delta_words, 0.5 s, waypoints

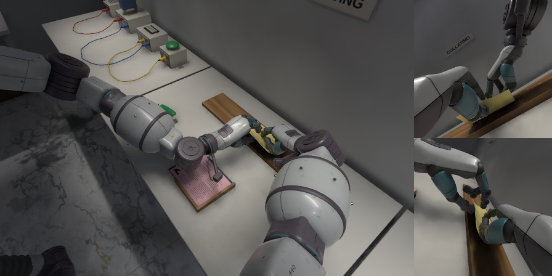R 232 659 516, -3 98 18, -14 -19 97, 0, tips 44 96 117, 40 136 149, 8 50 80. L 156 605 553, 62 64 46, -52 77 -38, 5, tips 22 -40 153, 24 -77 155, 9 -54 93. Base. Camera 1453, 0 75 66, 100 0 0

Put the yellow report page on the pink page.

R up 8 tipaway 0t500500500i500497502m500500501 L left 3 down 6 near 3 tipaway 0 close 5t500491500i501508500m500500499 B500500500
